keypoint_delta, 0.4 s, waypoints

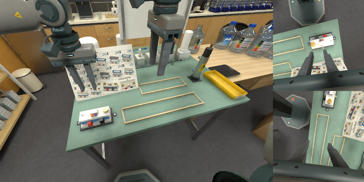R 75 217 344, 0 100 0, -27 0 96, 68. L -200 298 317, 1 100 0, -98 1 -19, 36. Base. Camera 1335, 0 71 70, 100 0 0

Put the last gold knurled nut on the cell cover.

R500500500 L474420496500500499500501499 B500500500
